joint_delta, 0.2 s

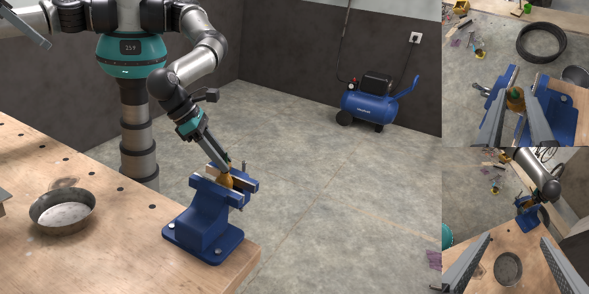R joints 76 62 -37 97 -60 90 -60, 405 -179 399, 20 74 -64, 92 7 38, 80. L joints 85 14 -88 51 -131 100 106, 587 218 171, 21 60 -77, 94 -33 0, 26. Torso joints 320. Camera 1312 52 647, -84 18 -50, 18 98 6

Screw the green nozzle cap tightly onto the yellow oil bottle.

L499498500499499499501474
